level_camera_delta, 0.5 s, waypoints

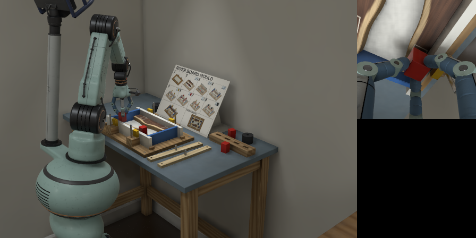R -282 822 2129, 0 100 -1, -78 -1 -62, 27, tips 0 -20 144, 20 10 145, -21 10 146. Base. Camera 931, 0 37 93, 100 0 0

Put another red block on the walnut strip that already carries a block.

R499517499501499499485t500505498i485495494m514495494
